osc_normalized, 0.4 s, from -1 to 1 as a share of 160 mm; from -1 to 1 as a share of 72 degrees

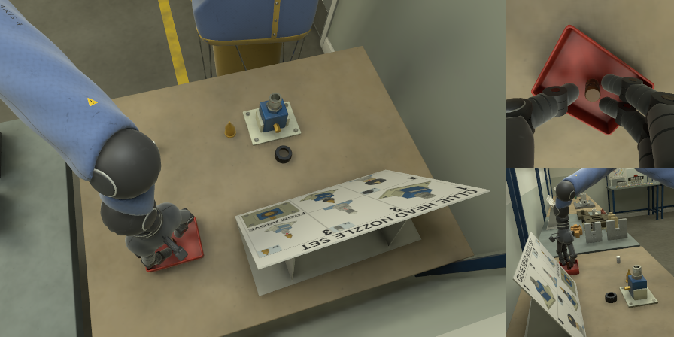R 807 -272 47, 0 1 -100, 65 -76 0, 25, tips 0 -25 177, 15 23 178, -15 23 178. Camera 941 -115 763, -38 6 -92, 10 99 2

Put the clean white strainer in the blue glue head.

[-0.050, -0.006, 0.164, 0.000, 0.000, 0.000, 0.67, 0.000, 0.000, 0.000, 0.000, 0.000, 0.000, 0.000, 0.000, 0.000]
